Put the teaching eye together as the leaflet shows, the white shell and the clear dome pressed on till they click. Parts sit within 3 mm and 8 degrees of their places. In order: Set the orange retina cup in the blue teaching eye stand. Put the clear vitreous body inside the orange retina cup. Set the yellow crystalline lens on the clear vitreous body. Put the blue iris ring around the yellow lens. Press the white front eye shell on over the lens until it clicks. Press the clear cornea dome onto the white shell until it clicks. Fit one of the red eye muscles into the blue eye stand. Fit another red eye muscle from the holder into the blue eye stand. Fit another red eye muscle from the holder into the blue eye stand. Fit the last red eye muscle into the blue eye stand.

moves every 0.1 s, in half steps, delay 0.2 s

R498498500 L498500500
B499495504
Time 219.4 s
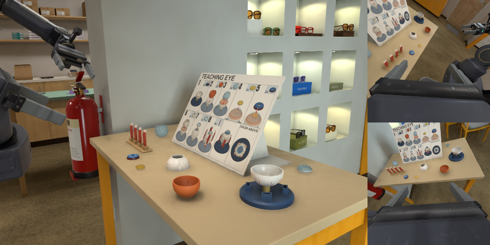C513 R440524392562553558559518421110e388430401 L410511513549557434439469427110e319433536

B498484515
B497469530
B496455542
B495447549
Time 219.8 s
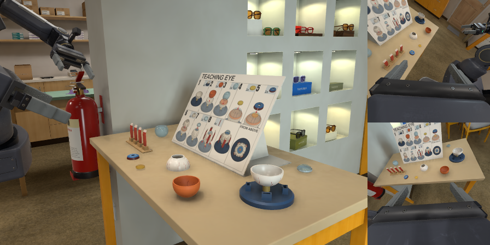C513 R446524392559553561563517424110e394430398 L410511512552556436442468425110e319433529

B494444552
B495448549
R496498503 B496454544
B497467532
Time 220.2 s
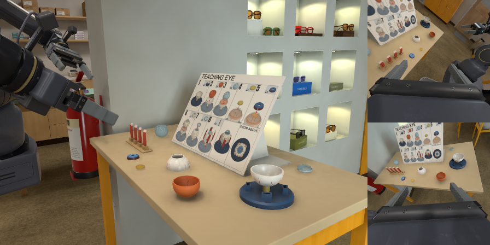C513 R467524388549553569574518435110e414430387 L414511501561557445454469417110e321433505

B498482517
hold
hold
L498498500
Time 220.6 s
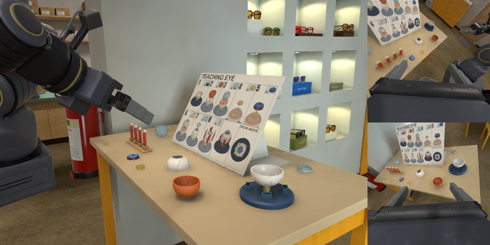C513 R476524388545553572578518439110e423430383 L416511497565557449459469414110e322433496

hold
hold
hold
hold
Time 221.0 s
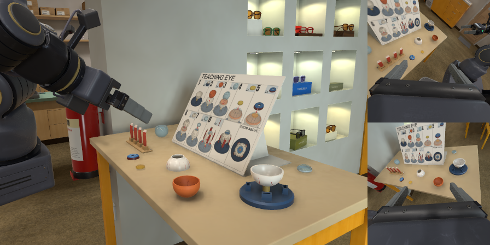C513 R476524388545553572577518439110e423430384 L415511498564557449459469414110e322433496

R508516509496500501472
R518534519491500504500
R530554529485498505500
R537566536481498506500
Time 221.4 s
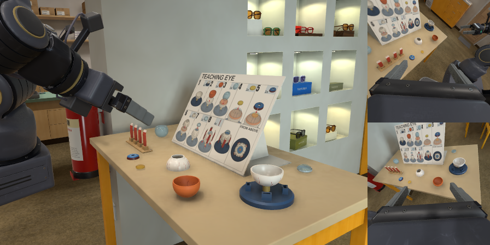C513 R478528390544556570577517439102e425431383 L415511498565557449459469414110e322433496

R542576543477498508500
R545578547475498509500
R548576548473498509500
R552574551471498509500
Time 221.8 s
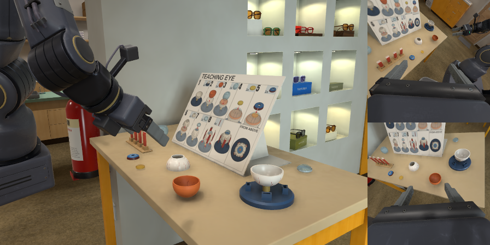C513 R487544399539568561578511438082e438433385 L415511498565557449459469414110e322433496

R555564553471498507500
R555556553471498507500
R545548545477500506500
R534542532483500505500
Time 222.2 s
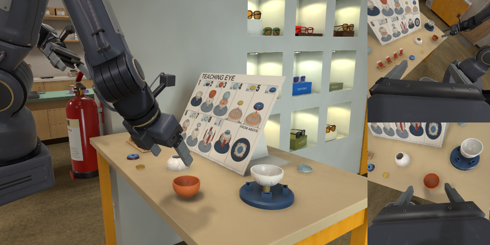C513 R499559411533583546579503438082e451438393 L416511498565557449459469414110e322433496

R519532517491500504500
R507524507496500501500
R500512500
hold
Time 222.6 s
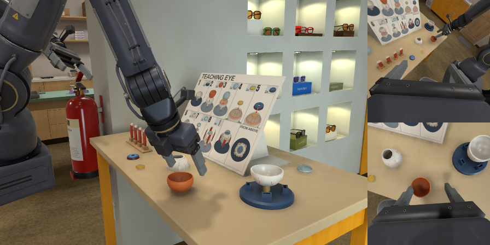C513 R504567416530587539579500438082e458443399 L416511498565557449459469414110e322433496

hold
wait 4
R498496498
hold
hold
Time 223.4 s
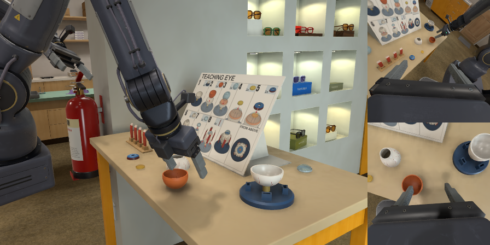C513 R504567416530587539578500438082e459443399 L416511498565557449459469414110e322433496

hold
R489502518
R478504537498500500500
R469494551
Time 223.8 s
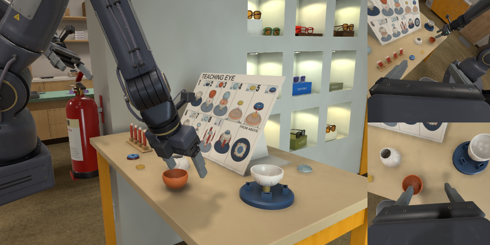C513 R503567417530587539578500438082e459443399 L416511498564557449459469414110e322433496

R467482551
R476490535
R487506517
R495508507
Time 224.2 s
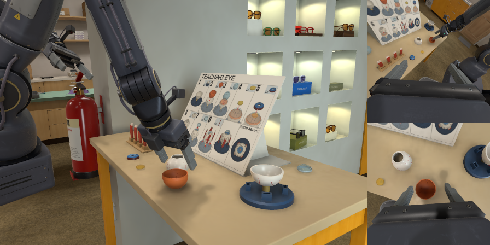C513 R498566427530588538578500438082e455440400 L415511498565557449459469414110e322433496

hold
hold
hold
hold
R500514500
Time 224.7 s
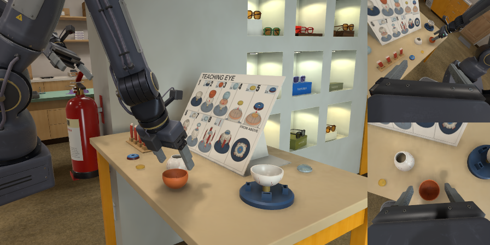C513 R497567428530588538578500438082e456441401 L415511498565557449459469414110e322433496

R500528502
R500526500
R498518498
R498508498
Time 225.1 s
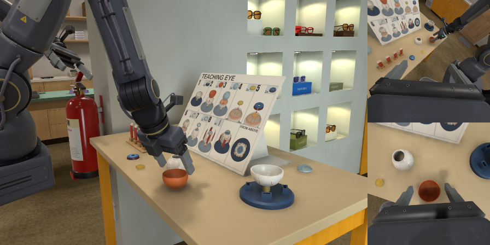C513 R497571428530588538579500438082e460444404 L416511498564557449459469414110e322433496

R498502498
hold
R498498500500500500479
R498498500
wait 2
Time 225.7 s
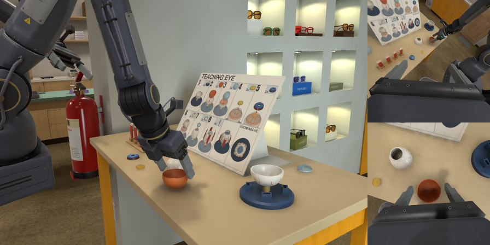C513 R497573428530588538578500438082e462445405 L415511498565557449459469414110e322433496

hold
hold
hold
hold
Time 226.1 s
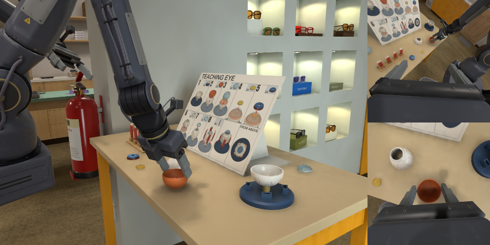C513 R497573428530588538578500438065e462445405 L415511498565557449459469414110e322433496

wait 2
R500480498
R504458497
R520440486500504500500
R540432476500508500500
R563442464500512500500
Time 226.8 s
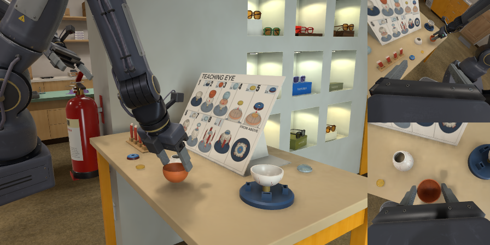C513 R499565427531587538578500437065e455440400 L415511498565557449459469414110e322433496

R580456457500516500500
R590468457500520500500
R594472460500522500500
R596472468500524500500
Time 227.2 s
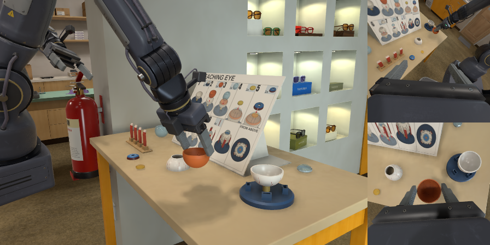C513 R516555419534588534570500429065e452438401 L416511498565557449459469414110e322433496

R597474476500524500500e533524547
R598476482500524498500e538532552
R595484487500524498500e541536547
R580500491500520498500
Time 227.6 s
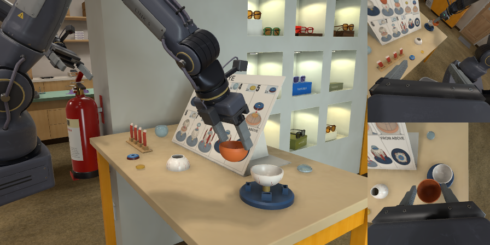C513 R538550413539588527556500417065e460444410 L416511498565557449459469414110e322433496

R557518491500516498500
R530524495
R510520498
R500510498500502500500
